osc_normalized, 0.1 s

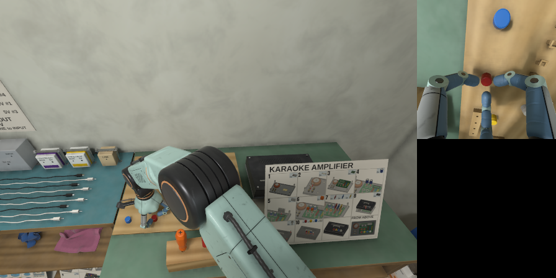R 448 411 31, -1 -1 -100, 96 -27 -1, 28, tips 0 -22 133, 19 11 133, -19 11 133. Base. Camera 55 209 762, 75 -1 -66, -2 -100 0

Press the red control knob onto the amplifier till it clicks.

[0.000, -0.002, -0.017, 0.000, 0.000, 0.000, 0.61, 0.000, 0.000, 0.000, 0.000, 0.000, 0.000, 0.000, 0.000, 0.000, 0.000, 0.000, 0.000]
